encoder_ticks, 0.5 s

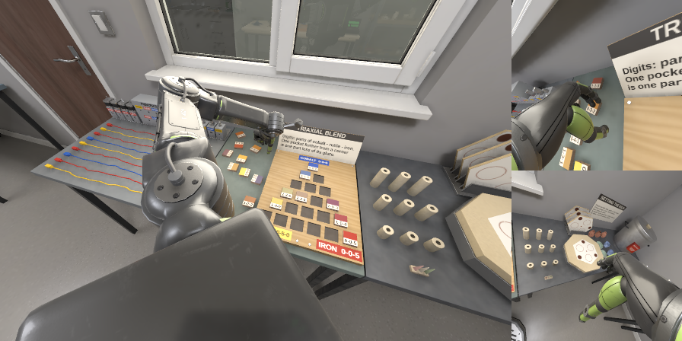R joints 129 40 -84 101 -87 97 -119, 447 -145 478, 0 0 -100, 100 0 0, 96, tips 15 -12 123, 21 106 124, 4 106 125, -13 107 122, -28 104 102. L joints 95 86 -120 99 -134 72 -73, 383 590 63, 0 2 -100, -22 -97 -2, 47, tips 15 -16 124, 24 -78 126, 6 -78 125, -10 -41 65, -21 -39 60. Torso joints 391. Base. Head 63 49. Camera 58 71 597, 30 58 -75, 89 -46 0
3515,2502,1092,3197,1058,3149,699,96,15,-12,123,21,106,124,4,106,125,-13,107,122,-28,104,102,3127,3024,684,3179,519,2862,1216,47,15,-16,124,24,-78,126,6,-78,125,-10,-41,65,-21,-39,60,391,0,0,2048,2759,2602

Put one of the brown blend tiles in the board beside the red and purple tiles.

3514,2502,1091,3196,1057,3149,698,96,15,-12,123,21,106,124,4,106,125,-13,107,122,-28,104,102,3075,3069,695,2889,767,2404,552,48,15,-16,124,24,-78,126,6,-77,125,-10,-40,66,-21,-39,59,391,0,0,2048,2757,2602
